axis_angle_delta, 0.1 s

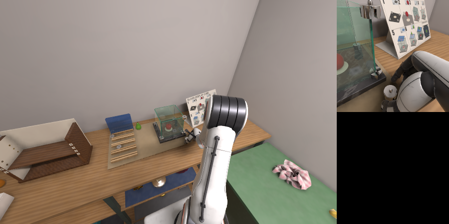R 576 -263 33, 42 28 -86, 61 -79 3, 35, tips 22 28 177, 22 105 178, 9 62 105, -14 57 94, -30 55 84. Base. Camera 23 124 791, 76 -28 -59, -35 -94 0

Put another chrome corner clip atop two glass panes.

position: -0.1 0.1 -0.2; rotation: -0.85 -0.18 -0.50 0.2; gripper: 3.5; thumb: -0.1 0.0 0.0; index: 0.0 -0.1 0.0; middle: 0.0 0.0 0.0; ring: 0.0 0.0 0.0; little: 0.0 0.1 -0.1
base: 0.0 0.0 0.0
